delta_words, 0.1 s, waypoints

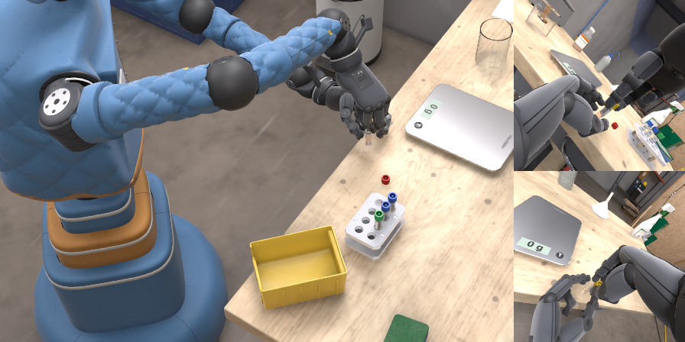R 139 1331 1178, 0 100 0, 59 0 -81, 10, tips 17 31 124, 24 56 126, 6 58 125, -13 40 67. L 138 1371 1182, 19 10 -98, -98 0 -19, 27, tips 16 -25 123, 25 -68 124, 6 -68 124, -13 -40 66. Camera 1409, -6 78 62, 100 7 0

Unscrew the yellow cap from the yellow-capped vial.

R left 1 tipaway 0 close 10t502519494i499492496m500493496r500500497 L right 0 tipaway 0 open 1t500500499i500500500m500500500r500500502
